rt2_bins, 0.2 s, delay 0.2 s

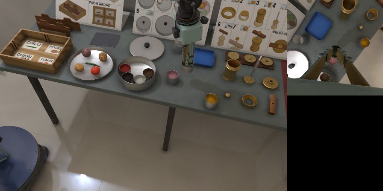R 1006 486 128, 14 7 -99, 44 -90 0, 30. Base. Camera 997 -366 955, -14 59 -80, 97 24 1

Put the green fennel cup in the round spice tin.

0 91 130 128 127 128 132 213 128 128 128
